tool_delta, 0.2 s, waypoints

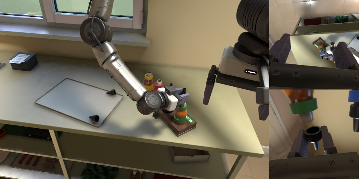R 211 527 664, 85 16 51, -52 1 86, 31. L 206 261 310, 0 100 0, -92 0 40, 94. Base. Camera 718, 1 60 80, 100 -2 0

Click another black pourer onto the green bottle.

R504495504500499501488 L500500500500500500500 B500500500
